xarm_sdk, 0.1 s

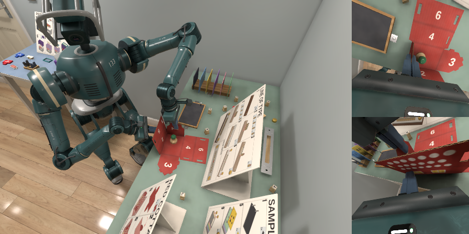R 391 95 830, 36 79 -50, 78 -54 -30, 0. L 438 162 854, 17 11 -98, 58 -81 0, 1. Base. Camera 882 -231 1551, -51 45 -73, 67 75 -1
right.set_servo_cartesian([391.1, 94.6, 829.9, -149.3, -54.5, 29.5])
right.set_gripper_position(0)
left.set_servo_cartesian([438.0, 161.7, 854.1, 179.8, -11.6, 35.7])
left.set_gripper_position(5)
base.move(0.0, 0.0, 0.0)

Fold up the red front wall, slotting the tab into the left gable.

right.set_servo_cartesian([397.9, 100.0, 829.4, -149.4, -54.5, 29.5])
left.set_servo_cartesian([437.4, 160.8, 852.3, 179.8, -11.6, 35.5])
left.set_gripper_position(3)
base.move(-0.2, -0.3, 0.0)
